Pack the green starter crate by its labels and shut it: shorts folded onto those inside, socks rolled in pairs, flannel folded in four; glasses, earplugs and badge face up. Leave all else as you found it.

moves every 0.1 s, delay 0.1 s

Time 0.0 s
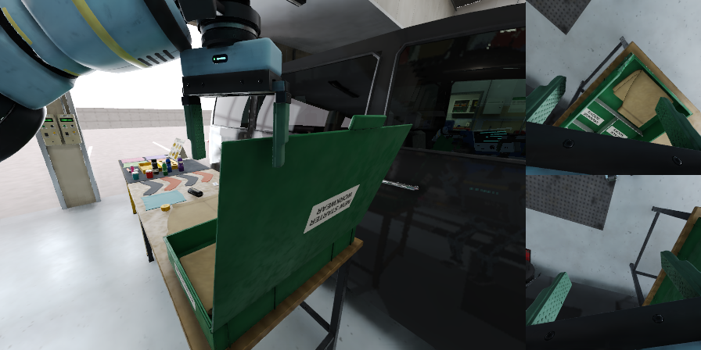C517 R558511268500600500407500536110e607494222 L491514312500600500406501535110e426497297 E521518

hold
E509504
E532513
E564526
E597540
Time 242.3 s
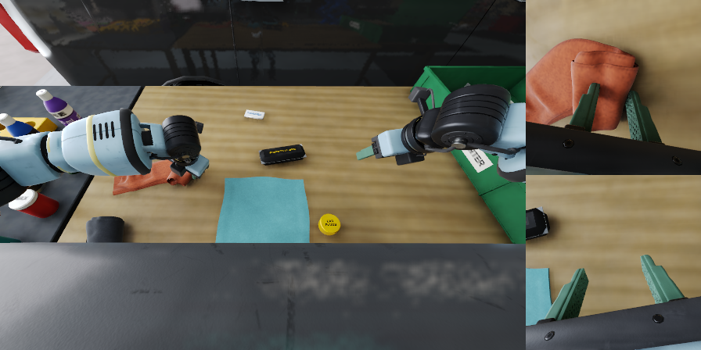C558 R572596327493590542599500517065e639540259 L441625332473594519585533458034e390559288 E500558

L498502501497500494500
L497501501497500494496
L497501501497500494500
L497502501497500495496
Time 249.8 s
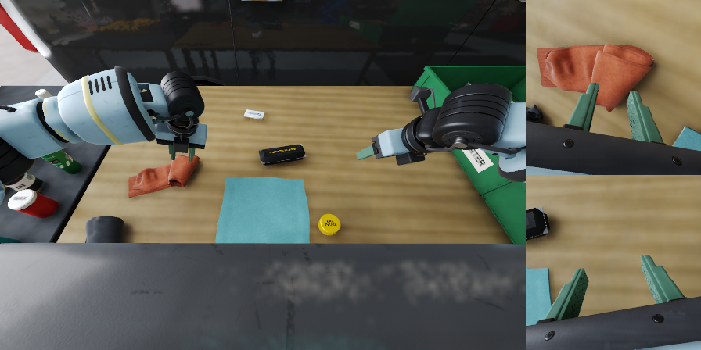C558 R572596327493590542599500517065e639540259 L441610335465594501593535513036e396551294 E500558

L501510497500497500500
L501519494500494500509
L501523493500492500500
L500521493500492500500
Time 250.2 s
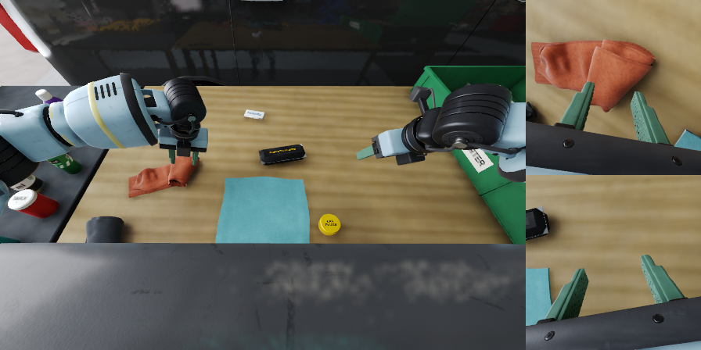C558 R572596327493590542599500517065e639540259 L441615333465594499592535517046e396554293 E500558

L499517495
L497512498
L495511499
L495510499500500499496
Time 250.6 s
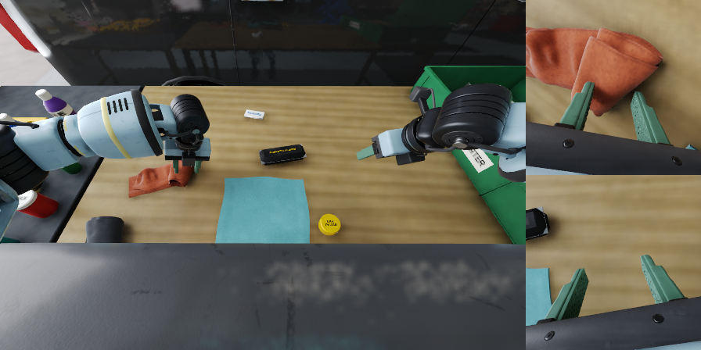C558 R572596327493590542599500517065e639540259 L440622331465594496591535524046e396558292 E500558

L496506499501500497500
L497503499502500494496
L497502499502500493500
L496502499501500493496
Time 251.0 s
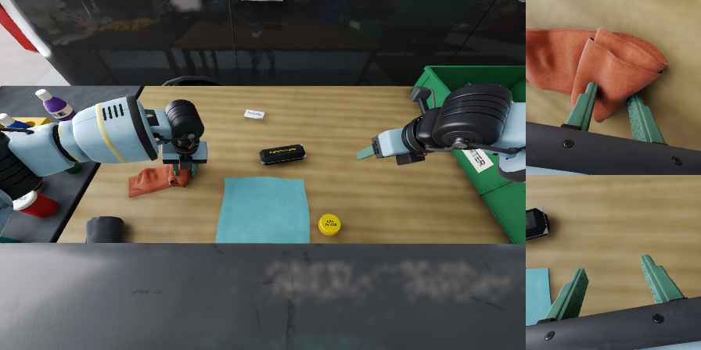C558 R572596327493590542599500517065e639540259 L439625331470595498592530524038e393559290 E500558

L496502499501500494500
L496502499502500494496
L496502499502500493500
L496503499502500493496
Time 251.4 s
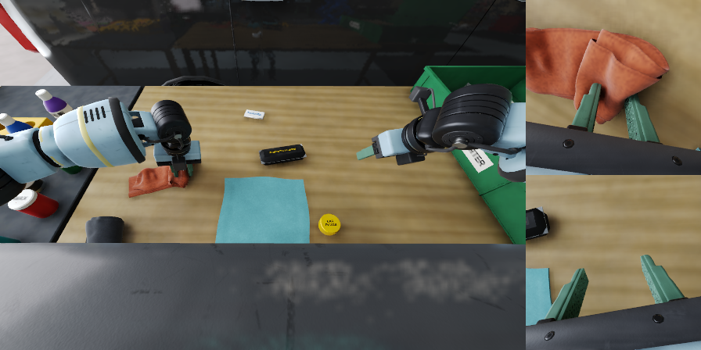C558 R572596327493590542599500517065e639540259 L437625330479598500595521525031e388559286 E500558

L496504499501500493500
L496504499501500494496
L497504499501500496500
L498504499500500498496
